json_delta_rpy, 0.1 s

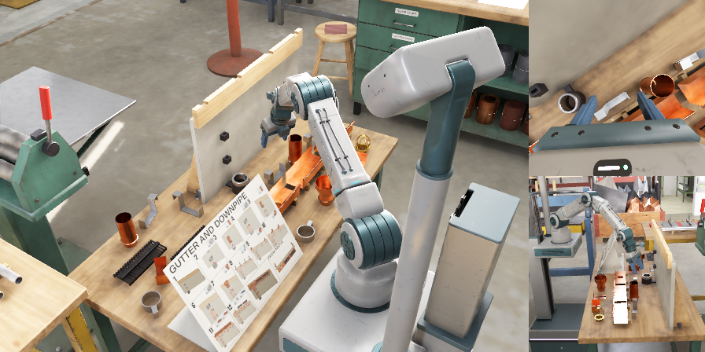R 624 -446 153, 31 -15 -94, -45 -89 0, 73. Base. Camera -221 768 1211, 46 -62 -64, -82 -57 -4

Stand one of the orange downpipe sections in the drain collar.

{"arm": {"position": {"x": -6.0, "y": -20.6, "z": 2.7}}}
